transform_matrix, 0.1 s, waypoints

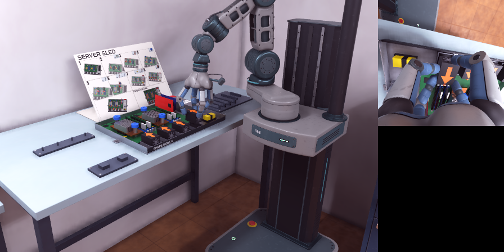R 235 -267 70, 14 2 -99, 83 -54 11, 44, tips 0 -15 155, 43 0 157, 0 48 157, -24 0 156. Base. Camera 1237 655 584, -66 -64 -39, -69 72 0
matrix: 0.537 0.831 0.144 0.235 0.838 -0.545 0.018 -0.267 0.093 0.111 -0.989 0.070; gripper: 0.044; thumb: 0.000 -0.015 0.155; index: 0.043 0.000 0.157; middle: 0.000 0.048 0.157; ring: -0.024 0.000 0.156
base: 0.000 0.000 0.000

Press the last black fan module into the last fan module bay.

matrix: 0.536 0.831 0.150 0.237 0.838 -0.545 0.022 -0.265 0.100 0.114 -0.988 0.062; gripper: 0.029; thumb: 0.000 -0.012 0.154; index: 0.017 0.007 0.148; middle: 0.000 0.016 0.146; ring: -0.002 0.006 0.145
